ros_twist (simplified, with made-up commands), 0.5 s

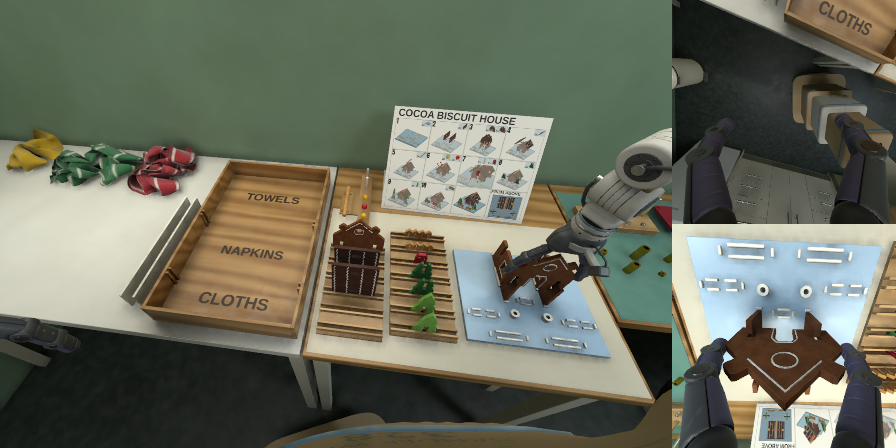R 304 -553 114, 0 1 -100, 38 92 1, 126, tips 0 -74 146, 0 74 146. L 292 328 313, 0 0 -100, 0 -100 0, 121, tips 0 69 146, 0 -69 147. Base. Camera 90 -22 674, 63 -17 -76, -26 -97 0

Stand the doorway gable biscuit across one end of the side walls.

right_twist: {linear: {x: 0.001, y: -0.001, z: -0.022}, angular: {x: 0.00, y: 0.00, z: 0.00}}
right_gripper: {position: 0.117}
right_thumb: {thumb_x: 0.000, thumb_y: 0.000, thumb_z: 0.000}
right_index: {index_x: 0.000, index_y: 0.000, index_z: 0.000}
left_twist: {linear: {x: 0.000, y: 0.000, z: 0.000}, angular: {x: 0.00, y: 0.00, z: 0.00}}
left_gripper: {position: 0.120}
left_thumb: {thumb_x: 0.000, thumb_y: 0.000, thumb_z: 0.000}
left_index: {index_x: 0.000, index_y: 0.000, index_z: 0.000}
cmd_vel: {linear: {x: 0.000, y: 0.000}, angular: {z: 0.000}}
